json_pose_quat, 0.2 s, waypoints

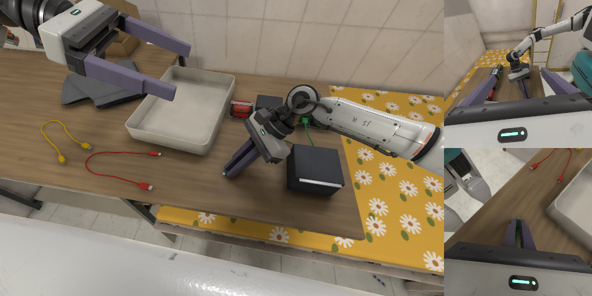R 404 39 17, -31 53 -79, 86 50 0, 12. L 427 149 303, 10 -92 -37, -99 -13 5, 128. Base. Head 11 54. Camera 141 14 491, 57 11 -81, 19 -98 0
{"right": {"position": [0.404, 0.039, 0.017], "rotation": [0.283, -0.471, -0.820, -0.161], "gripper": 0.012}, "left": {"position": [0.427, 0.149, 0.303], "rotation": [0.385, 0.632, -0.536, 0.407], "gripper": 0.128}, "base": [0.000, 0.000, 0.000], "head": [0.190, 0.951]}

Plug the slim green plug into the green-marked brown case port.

{"right": {"position": [0.404, 0.038, 0.022], "rotation": [0.279, -0.478, -0.818, -0.159], "gripper": 0.000}}
